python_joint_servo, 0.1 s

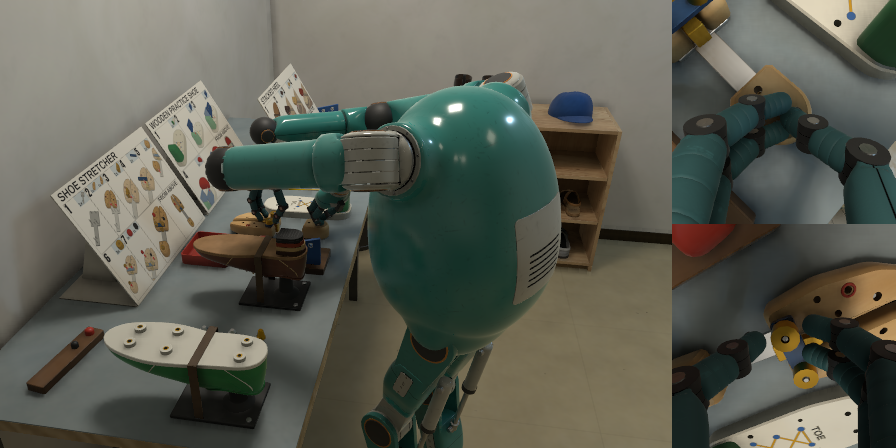R joints 79 6 -60 58 65 -92 53, 486 83 59, 1 0 -100, 99 16 1, 25, tips 0 -22 146, 12 21 147, -12 21 147. L joints 78 34 -90 126 -148 84 9, 376 -1 61, 55 -16 -82, -29 -96 0, 0, tips 0 6 145, 12 -3 146, -12 -3 146. Torso joints 488. Base. Camera -641 1038 834, 60 -64 -48, -73 -68 0
right.servo_j([1.387, 0.112, -1.044, 1.011, 1.130, -1.605, 0.927])
right.gripper.move(0.025)
right.move_thumb(0.000, -0.022, 0.146)
right.move_index(0.012, 0.021, 0.147)
right.move_middle(-0.012, 0.021, 0.147)
left.servo_j([1.368, 0.593, -1.576, 2.204, -2.588, 1.466, 0.155])
left.gripper.move(0.000)
left.move_thumb(0.000, 0.006, 0.145)
left.move_index(0.012, -0.003, 0.146)
left.move_middle(-0.012, -0.003, 0.146)
torso.move(0.488)
base.move(0.000, 0.000, 0.000)

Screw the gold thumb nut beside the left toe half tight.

right.servo_j([1.401, 0.126, -1.070, 1.011, 1.170, -1.585, 0.483])
right.gripper.move(0.026)
right.move_thumb(0.000, -0.021, 0.146)
left.servo_j([1.365, 0.591, -1.579, 2.202, -2.590, 1.463, 0.155])
left.move_thumb(0.000, 0.003, 0.144)
left.move_index(0.012, -0.001, 0.145)
left.move_middle(-0.012, -0.001, 0.145)
